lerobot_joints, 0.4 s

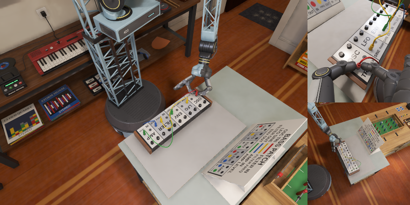R joints -34 58 -14 118 -78 32 -102, 626 25 878, 27 -62 -73, -91 -41 1, 10, tips 0 -18 158, 30 124 157, 0 15 160, -30 119 162. Torso joints 659. Base. Camera 941 -616 1787, -42 39 -82, 74 67 -6
{"j1.pos": -34.0, "j2.pos": 58.1, "j3.pos": -13.6, "j4.pos": 117.6, "j5.pos": -77.7, "j6.pos": 32.1, "j7.pos": -101.5, "grip.pos": 7, "thumb_x.pos": 0.0, "thumb_y.pos": -18.3, "thumb_z.pos": 157.7, "index_x.pos": 30.3, "index_y.pos": 124.4, "index_z.pos": 157.0, "middle_x.pos": 0.0, "middle_y.pos": 15.3, "middle_z.pos": 160.2, "ring_x.pos": -30.3, "ring_y.pos": 119.4, "ring_z.pos": 161.7, "t1.pos": 659.5, "forward.pos": 0.0, "left.pos": 0.0, "turn_left.pos": 0.0}

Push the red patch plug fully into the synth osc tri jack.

{"j1.pos": -34.0, "j2.pos": 58.1, "j3.pos": -13.6, "j4.pos": 117.6, "j5.pos": -77.7, "j6.pos": 32.1, "j7.pos": -101.5, "grip.pos": 0, "thumb_x.pos": 0.0, "thumb_y.pos": -7.7, "thumb_z.pos": 152.1, "index_x.pos": 30.3, "index_y.pos": 118.9, "index_z.pos": 162.0, "middle_x.pos": 0.0, "middle_y.pos": -3.0, "middle_z.pos": 149.7, "ring_x.pos": -30.3, "ring_y.pos": 120.1, "ring_z.pos": 160.5, "t1.pos": 659.5, "forward.pos": 0.0, "left.pos": 0.0, "turn_left.pos": 0.0}
